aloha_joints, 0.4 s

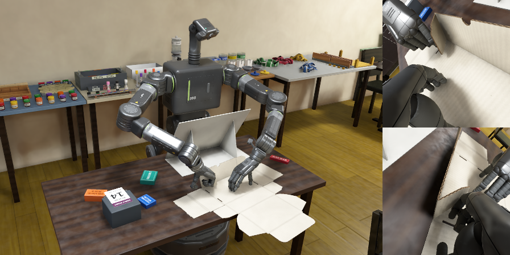R joints 81 47 -100 85 113 -55 -64, 461 -198 21, -4 -11 -99, -2 99 -10, 27, tips 16 17 107, 16 76 108, 6 44 75, -10 40 66, -21 39 60. L joints 80 17 -100 67 116 -47 -63, 513 -19 16, 6 -1 -100, 12 99 0, 89, tips 19 4 125, 20 -100 125, 3 -101 124, -12 -99 122, -28 -99 105. Torso joints 268. Base. Camera 1576 -887 885, -80 45 -40, 48 88 3
[1.392, 0.293, -1.748, 1.161, 2.017, -0.816, -1.106, 0.93, 0.019, 0.004, 0.125, 0.020, -0.100, 0.125, 0.003, -0.101, 0.124, -0.012, -0.099, 0.122, -0.028, -0.099, 0.105, 1.407, 0.820, -1.743, 1.490, 1.975, -0.963, -1.115, 0.28, 0.016, 0.017, 0.107, 0.016, 0.076, 0.108, 0.006, 0.044, 0.075, -0.010, 0.040, 0.066, -0.021, 0.039, 0.060, 0.268, 0.000, 0.000, 0.000]

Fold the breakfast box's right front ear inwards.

[1.371, 0.282, -1.762, 1.134, 2.007, -0.819, -1.125, 0.91, 0.015, 0.004, 0.125, 0.021, -0.098, 0.126, 0.004, -0.099, 0.126, -0.012, -0.099, 0.122, -0.027, -0.099, 0.106, 1.426, 0.870, -1.724, 1.526, 1.944, -0.951, -1.094, 0.29, 0.017, 0.017, 0.106, 0.015, 0.077, 0.107, 0.006, 0.044, 0.075, -0.010, 0.040, 0.066, -0.021, 0.039, 0.060, 0.267, 0.000, 0.000, 0.000]
